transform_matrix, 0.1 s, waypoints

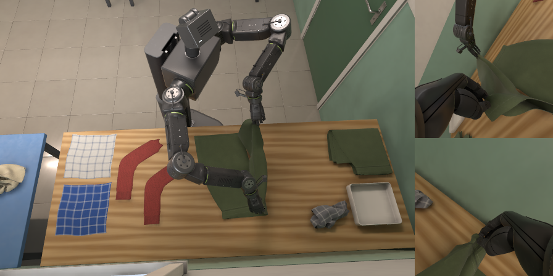R 615 -419 942, 26 15 -95, 64 -77 6, 0, tips 16 42 101, 19 52 106, 4 43 103, -10 42 102, -23 43 92. L 425 -68 1047, 22 12 -97, -48 88 0, 0, tips 14 -40 102, 18 -51 106, 3 -50 106, -11 -43 102, -23 -44 92. Base. Camera 470 -690 2217, -17 34 -92, 90 45 0
right matrix: 0.724 0.638 0.262 0.615 0.623 -0.768 0.147 -0.419 0.296 0.057 -0.954 0.942; gripper: 0.000; thumb: 0.016 0.042 0.101; index: 0.019 0.052 0.106; middle: 0.004 0.043 0.103; ring: -0.010 0.042 0.102; little: -0.023 0.043 0.092
left matrix: -0.851 -0.476 0.222 0.425 -0.460 0.879 0.124 -0.068 -0.255 0.004 -0.967 1.047; gripper: 0.000; thumb: 0.014 -0.040 0.102; index: 0.018 -0.051 0.106; middle: 0.003 -0.050 0.106; ring: -0.011 -0.043 0.102; little: -0.023 -0.044 0.092
base: 0.000 0.000 0.000

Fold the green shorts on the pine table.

right matrix: 0.695 0.672 0.255 0.666 0.657 -0.738 0.154 -0.392 0.292 0.061 -0.955 0.943; thumb: 0.018 0.071 0.080; index: 0.017 0.026 0.094; middle: 0.004 0.036 0.099; ring: -0.010 0.043 0.102; little: -0.023 0.044 0.092
left matrix: -0.827 -0.515 0.224 0.460 -0.497 0.857 0.134 -0.051 -0.261 0.000 -0.965 1.048; thumb: 0.018 -0.069 0.080; index: 0.016 -0.026 0.094; middle: 0.004 -0.037 0.099
base: -0.027 0.002 -0.038
